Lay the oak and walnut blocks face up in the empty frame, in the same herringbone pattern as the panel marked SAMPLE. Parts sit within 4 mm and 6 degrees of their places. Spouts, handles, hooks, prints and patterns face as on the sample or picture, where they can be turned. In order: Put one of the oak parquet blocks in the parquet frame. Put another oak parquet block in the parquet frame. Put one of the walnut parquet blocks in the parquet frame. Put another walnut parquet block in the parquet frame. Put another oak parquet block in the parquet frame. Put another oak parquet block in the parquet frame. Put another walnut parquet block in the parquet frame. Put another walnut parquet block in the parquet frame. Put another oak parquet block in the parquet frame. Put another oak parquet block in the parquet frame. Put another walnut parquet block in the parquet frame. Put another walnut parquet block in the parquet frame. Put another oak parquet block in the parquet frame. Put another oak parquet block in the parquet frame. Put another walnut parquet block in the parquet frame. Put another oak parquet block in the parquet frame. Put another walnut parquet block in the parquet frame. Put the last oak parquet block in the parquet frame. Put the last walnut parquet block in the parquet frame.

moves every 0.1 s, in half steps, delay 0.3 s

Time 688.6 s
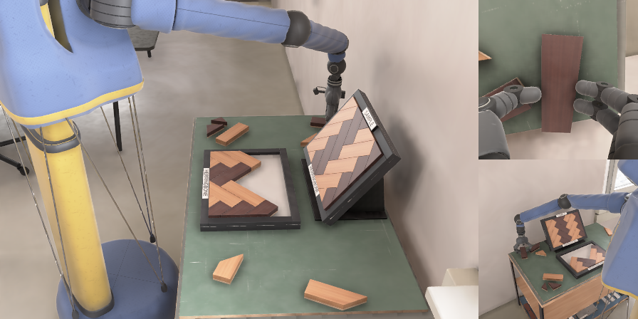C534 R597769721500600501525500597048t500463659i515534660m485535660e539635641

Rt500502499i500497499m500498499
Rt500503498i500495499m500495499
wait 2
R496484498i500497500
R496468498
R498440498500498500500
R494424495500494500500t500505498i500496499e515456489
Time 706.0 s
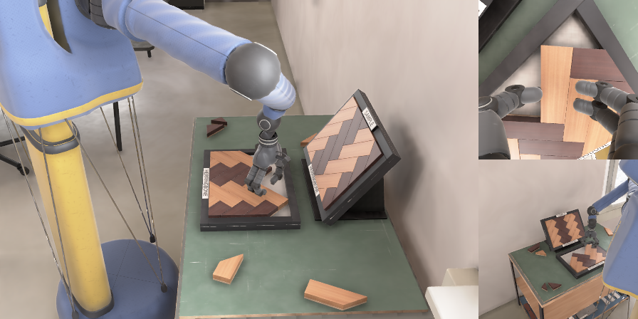C534 R522753580500600500432500426046t500465659i515534660m485534660e499607492

R546500374498486500500
R546500374498486498500
R544502372498486498500e441496467
R546502372500486498500
R548502374500486498500
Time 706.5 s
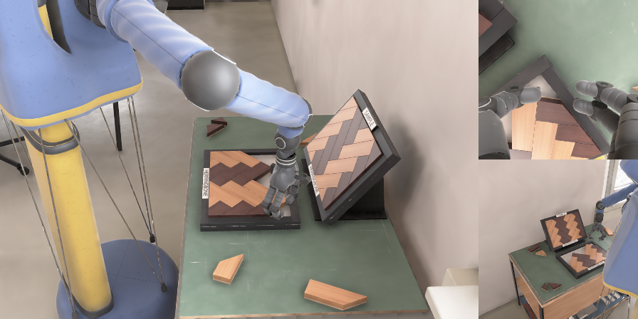C534 R533753546499600500441500419047t500464659i515534660m485534660e479605477

R548502374498486498500e481496491
R548504374498486498500e490498495
R550504374500486498500e502496500
R548506380498488498500e513498507
R545506388498490498500e521502510
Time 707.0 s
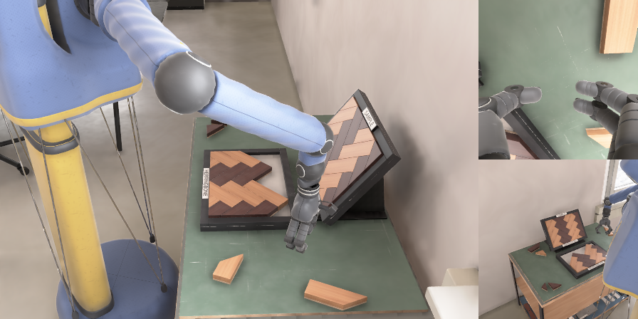C534 R546755512500600501453500412047t500464659i515534660m485534660e469604472

R539504407498494498500e527504512
R530502427498496498500e527502514
R520500450e525504512
R512498469498498498500
R505496488
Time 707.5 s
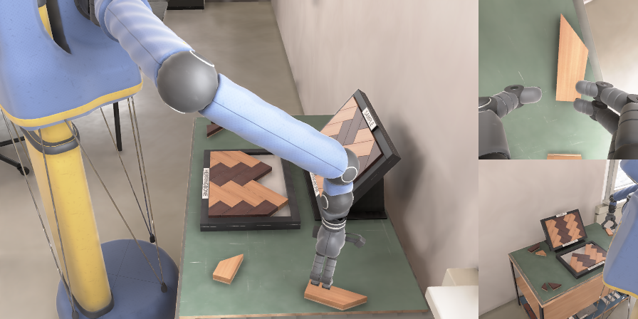C534 R558757484500600501460501408047t500464659i515534660m485534660e472603473

hold
hold
R498496500500500500500
hold
R498504500
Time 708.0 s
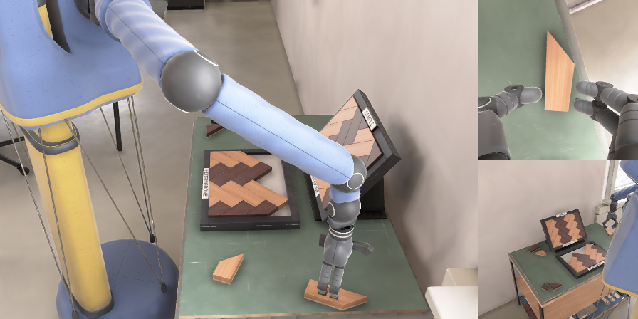C534 R560757480500600500461500408047t500464659i515534660m485534660e473603474

R496516500500502500500
R496530500
R496540500500502500500
R498540500
R498530502
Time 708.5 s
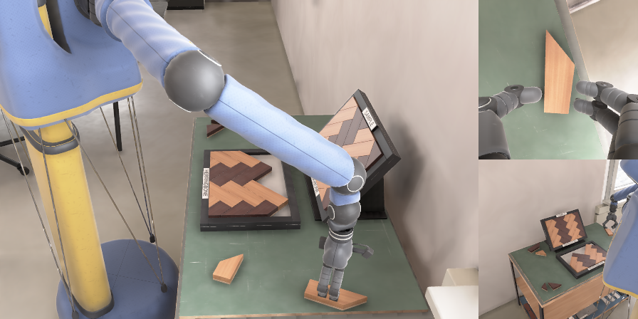C534 R560761480500600500460500408047t500464659i515534660m485534660e475604475

R496516500
hold
hold
hold
Rt500500501i500495500m500495500
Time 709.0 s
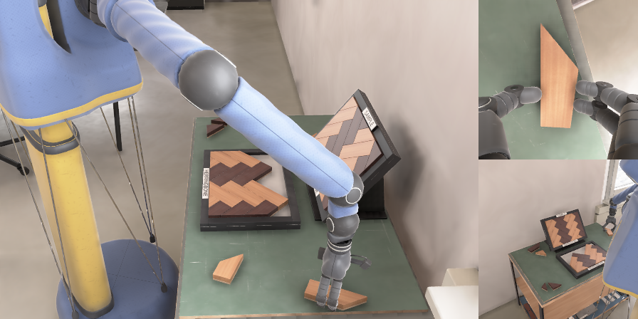C534 R560769480500600500460500408047t500464658i515534660m485534660e480605478

hold
Ri500495500m500495500
Rt500504499i500498499m500498499
Ri500499499m500499499
Rt500505498i500498499m500498499
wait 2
R496484500
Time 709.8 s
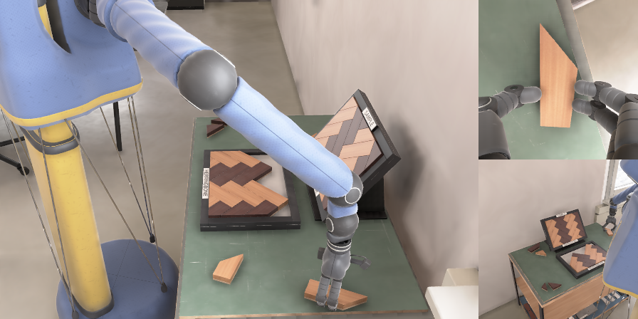C534 R560768480500600500460500408046t500464659i515532660m485533660e480605478

R496466500
R496440500500504500500
R496420506500510500500
R489426533500520500500t500505498i500496499m500496499
R483444562500532500500
R476470594500544502500
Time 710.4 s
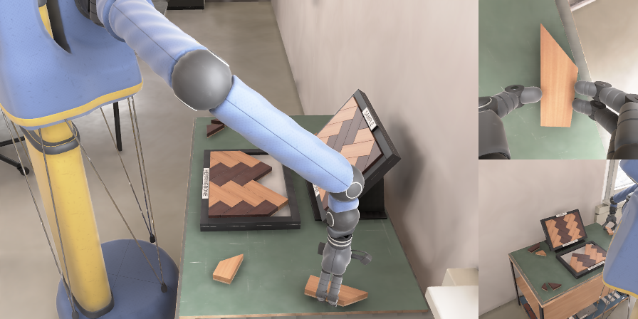C534 R560760480500600500458500409045t500465659i515532660m485532660e473602474

R471488615500554502500t500507497i500495498m500495498
R470498625500562502500e517512511
R470500623502568502500e521518510
R469500617502570500500t500508497i500494498m500494498e529514514
R471500611502570500500e529512516
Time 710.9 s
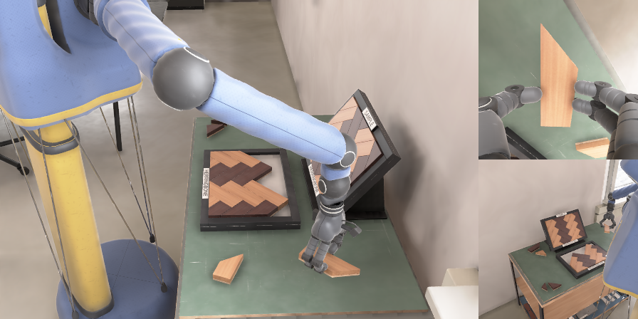C534 R554751501500600499427500431045t500465659i515532660m485532660e470602473

R471500609502572502500t500509496i500493497m500493497e536512519
R471500609502574502500
R472498605500574502500
R472498601500572502500t500511496i500492497m500492497
R474498598502572500500
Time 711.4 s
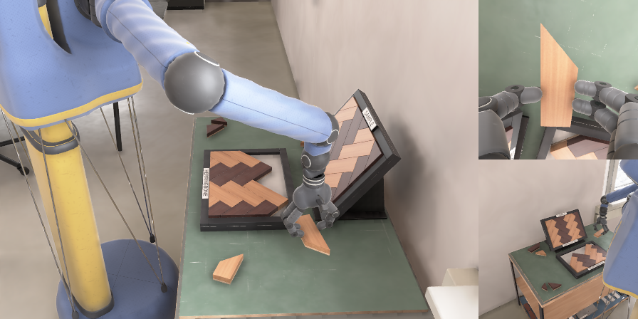C534 R547752532500600500401500489045t500465659i515532660m485532660e477605476

R474500598502572500500t500512496i500491497m500491497
R472500599502574502500
R474500598500574502500
R474498598500572502500
R474498600500572500500
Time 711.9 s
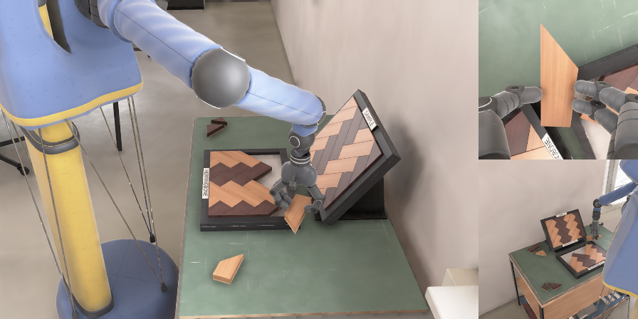C534 R540753561500600500419500559045t500465659i515532660m485532660e491606486

R472500599502572500500
R472500601502570500500e567504565
R472498601502570502500
R473496607500570502500
R469500609500570502500
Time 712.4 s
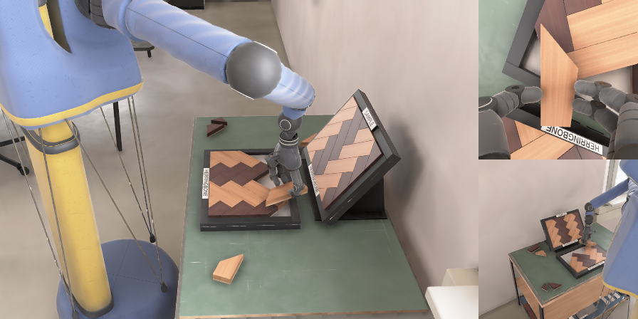C534 R534753585500600500467500594045t500465659i515532660m485532660e509608501

R469500615500568500500e570514595
R468500619502568500500e567516605
R468500621502562500500e563518609
R469500615500556500500e557518608
R472498601500544502500e544518597
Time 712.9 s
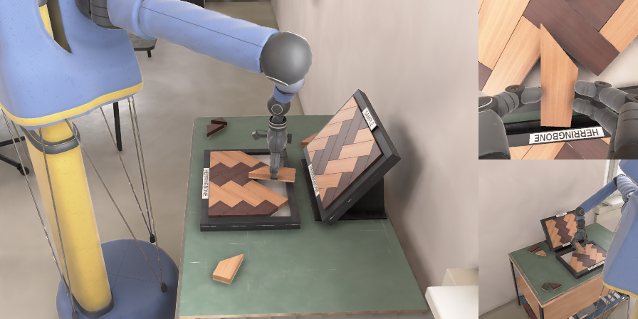C534 R528754614500600500529500596045t500465659i515532660m485532660e528611526

R477498582502532502500e530514578
R483498558502522500500
R489496537502512500500
R493496519502506500500
hold
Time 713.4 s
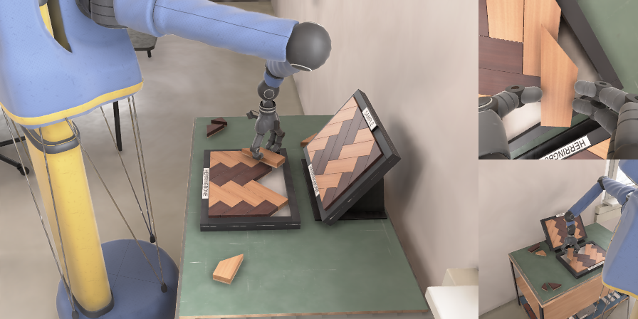C534 R521755640500600500565500576045t500465659i515532660m485532660e540614550

hold
hold
R496498500
R496502500
R496506500
R496508500
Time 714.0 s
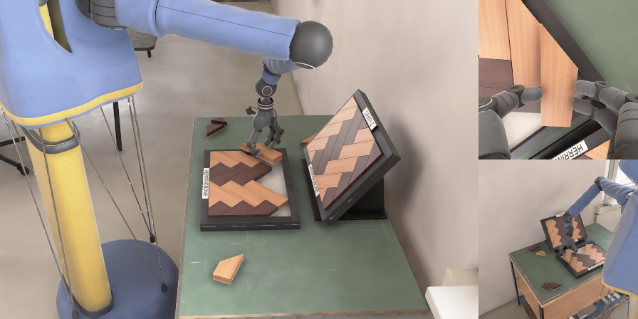C534 R521755644500600501568500573045t500465659i515532660m485532660e541615552

R498510500
R498508498
R496502498
R494500498
R496502498498502498500
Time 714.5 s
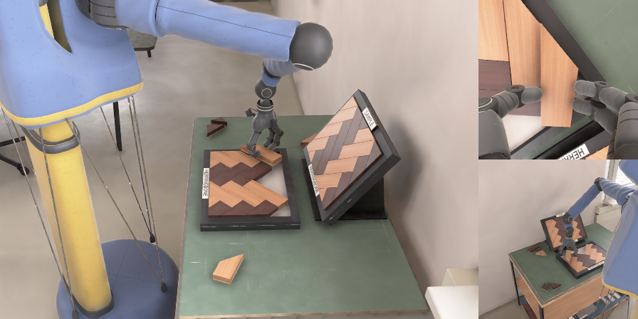C534 R520758644500600501568500573045t500465659i515532660m485532660e541617553

R496502498
R498502500500500500500
R498504500t500512494
R498506500
R496508500
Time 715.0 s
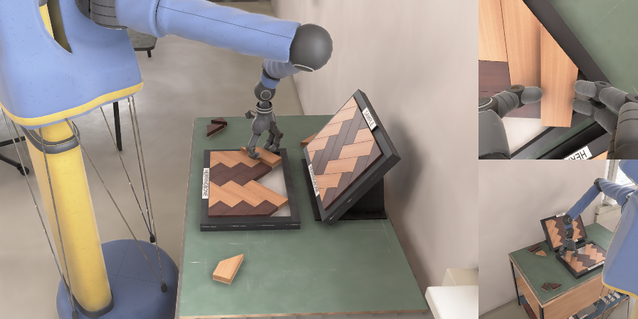C534 R520759643500600500569500572045t500465659i515532660m485532660e541617553

R496508500
R496508500
R498508502
R498506500
R498496500
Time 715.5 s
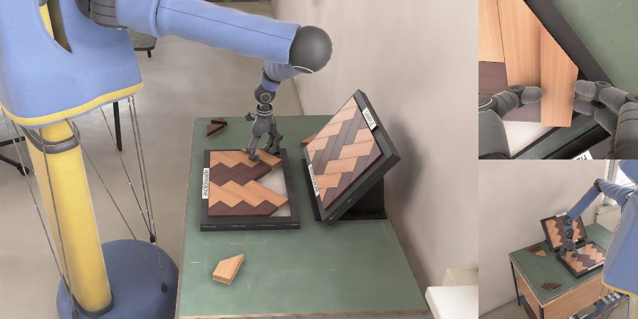C534 R520762643500600500569500573045t500465659i515533661m485533661e541619554

hold
hold
hold
hold
hold
Rt500509497i500492497m500492497
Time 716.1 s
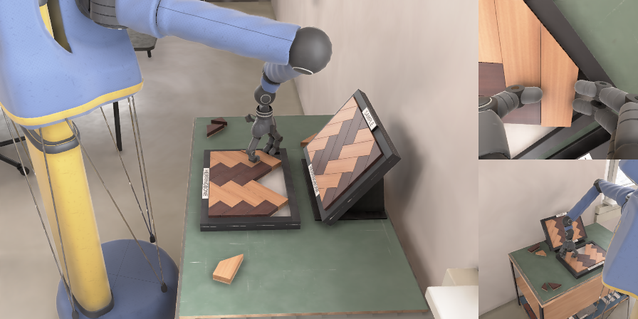C534 R520763643500600500569500573045t500465658i515533661m485533661e541619554

Rt500504499i500497499m500497499
Rt500500501i500501500m500501500
R498484500t500499500
R498470502
R505458512500502500500i500502500m500502500
R516454527500506500500
R537466555498510500500m500501499
R557482584498512500500i500500499e524492574
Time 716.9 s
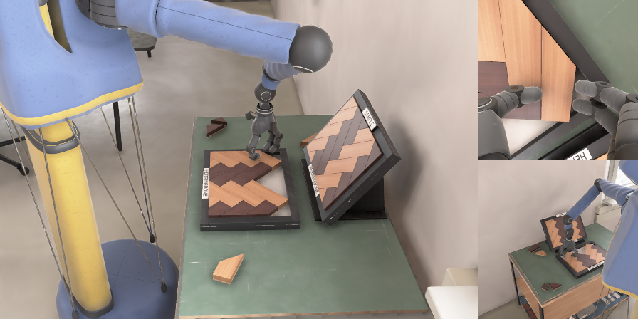C534 R520757644500600501569500572047t500464659i515534661m485534661e541617553

R572496598500516500500e523500588
R584502599500520500500e521500585
R595504589500522500500e516504579
R604502576500524498500e512508569
R613500563502524498500e507512558
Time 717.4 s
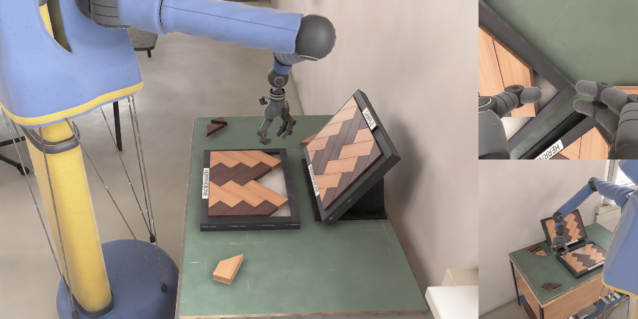C534 R537754665499600500578501562047t500464659i515534660m485535660e546615571

R617502553502524498500e505512556
R622504544500524498500e505508564
R624504540500522498500
R620502538502520496500
R611502535502518496500
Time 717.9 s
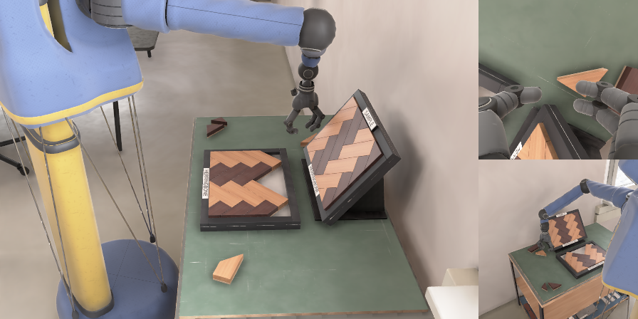C534 R568756681499600500590501544048t500464659i515534660m485535660e548617589

R593502529500512498500e495514567
R574500520500508498500e497510564
R551498514500506496500
R529498508
R510498503
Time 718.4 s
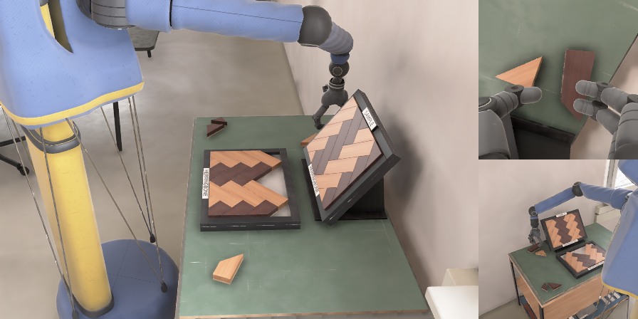C534 R597757690499600500595501530048t500464659i515534660m485535660e548620606

hold
hold
R498496500
R498498502
R498510500
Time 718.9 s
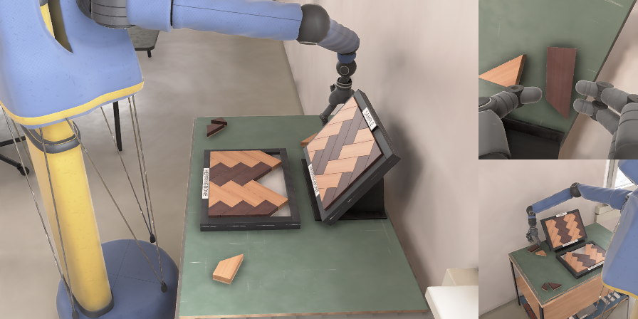C534 R600757691500600500596500530048t500464659i515534660m485535660e548621609

R498524498
R500534498
R500534500
R498530500
R498520500
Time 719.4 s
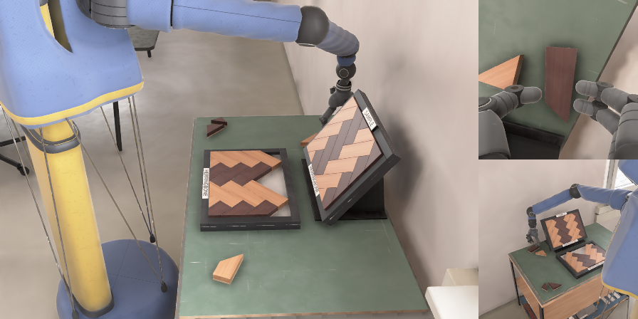C534 R600762691500600500595500530048t500464659i515534660m485535660e547624611

R496512500
R496508500
hold
hold
Rt500503500i500497500m500496500
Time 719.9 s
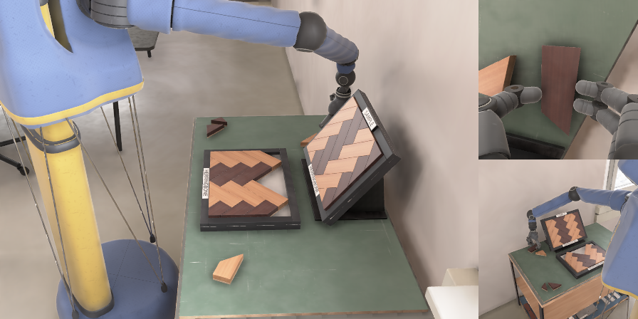C534 R600768690500600500595500530048t500464659i515534660m485535660e546628612

Rt500504500i500495500m500495500
hold
Rt500500499i500499500m500499500
Rt500505498i500496498m500496498
Rt500509497i500493497m500492497
Rt500511496i500492497m500491497
Ri500491497
Rt500511495
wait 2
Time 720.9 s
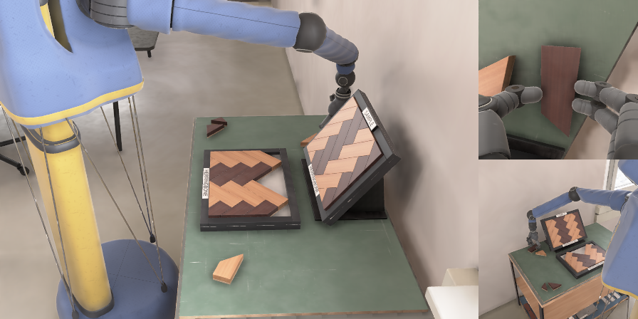C534 R600768691500600500595500530045t500465659i515533660m485533660e546628612

R496484500
R496466500e502482500
R496440500500496500500e505468494
R492424499500488500500e507460485
R476426496500478500500e509454481
R452442496500466500500e506458473
R421466492500450500500e505470467
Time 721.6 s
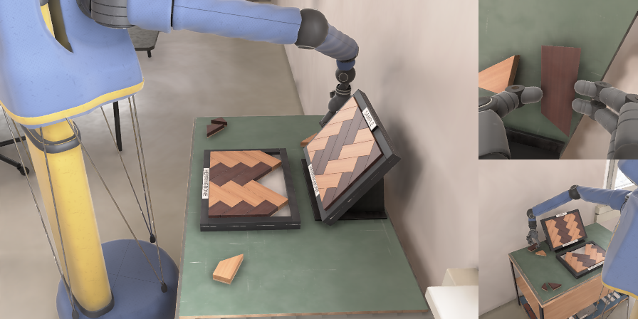C534 R600760691500600500595500532045t500465659i515533660m485533660e548621608

R401484490498436500500e501478466
R393496489498426500500e502478478
R395500489500422502500
R398502484500420502500
R404500478500418502500e500482480
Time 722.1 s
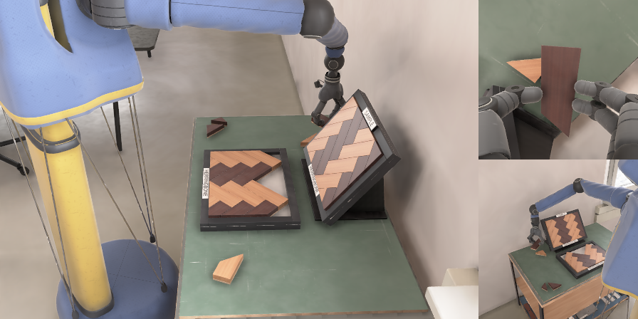C534 R580750689501600500567499574045t500465659i515533660m485533660e549610599

R409502465498418500500e501480482
R412502455498418500500e500484474
R421502442500420502500e499488458
R428500430500422502500
R439500415500424502500
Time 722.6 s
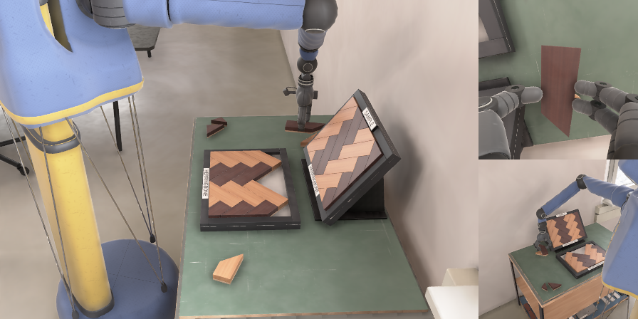C534 R557752682501600500506500600045t500465659i515533660m485533660e549605591

R446504402498428500500
R455504393500438500500
R461502389500450500500
R462502381498470502500e460546355
R462502379
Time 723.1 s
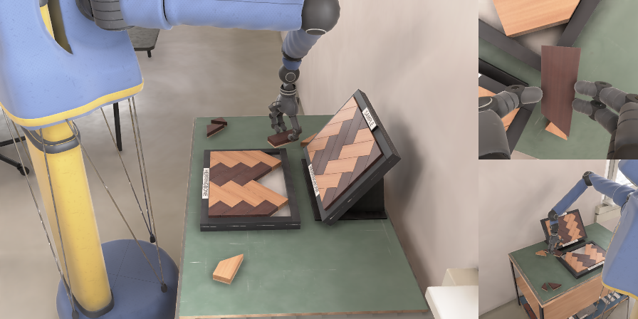C534 R540753658501600501437500577045t500465659i515533660m485533660e547602571

R462506375e442544356
R463504387500500500500
R470500408
R476500430
R482500451
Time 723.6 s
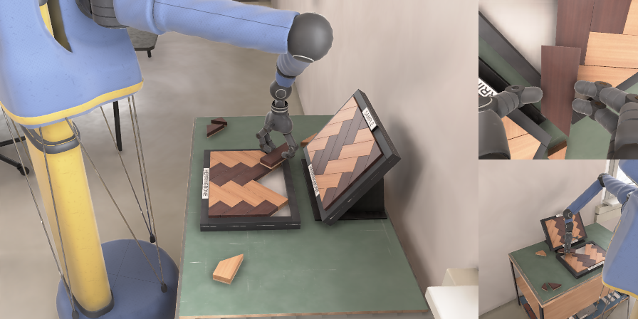C534 R530754626500600500427500568045t500465659i515533660m485533660e534610536

R488500471
R495498486
hold
R498496500
hold
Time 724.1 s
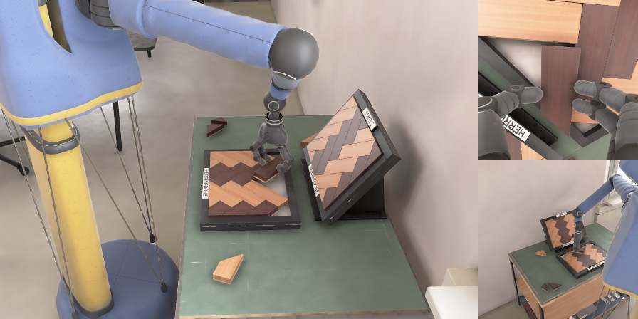C534 R526755615500600500427500568045t500465659i515533660m485533660e527610524

hold
hold
hold
R498496502
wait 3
R496498500
